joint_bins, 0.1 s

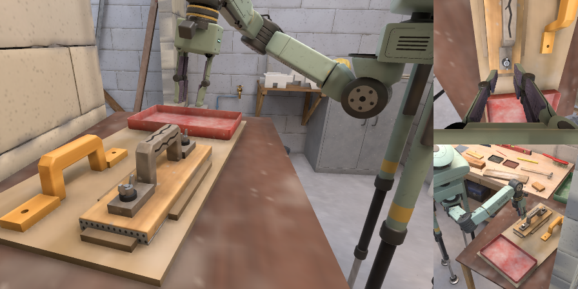R joints 10 112 -69 99 -71 100 -7, 573 345 1054, 12 11 -99, 97 21 14, 32. Torso joints 618. Base. Camera 266 811 1169, 42 -82 -38, -88 -47 2

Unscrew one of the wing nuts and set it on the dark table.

123 126 123 121 130 132 126 68 128 128 128 128
